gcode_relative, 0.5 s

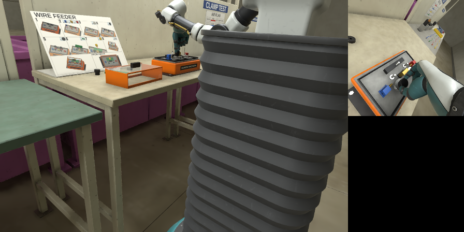R 570 -363 969, 0 1 -100, 35 -94 -1, 10, tips 16 29 124, 15 65 125, 6 44 63, -10 41 57, -22 41 51. Base. Camera -158 619 1089, 55 -74 -38, -79 -61 6

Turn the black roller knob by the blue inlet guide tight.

G91 G1 X-0.1 Y0.1 Z-0.5 A-0.1 B0.1 C-24.6 S0.0
M100 (thumb) -0.1 -8.4 2.4
M100 (index) -2.1 10.7 4.1
M100 (middle) 0.1 1.0 -0.5
M100 (ring) -0.4 1.7 -1.3
